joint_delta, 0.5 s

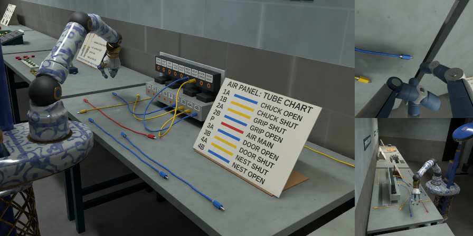R joints -38 45 1 69 25 46 -57, 532 473 119, 9 47 -88, 14 87 47, 29, tips 0 29 103, 17 10 146, -17 9 146. Torso joints 522. Base. Camera -276 -1269 609, 55 76 -36, 81 -58 2

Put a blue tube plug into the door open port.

R589638613414561447327501t500500500i500500500m500500500 B500500500
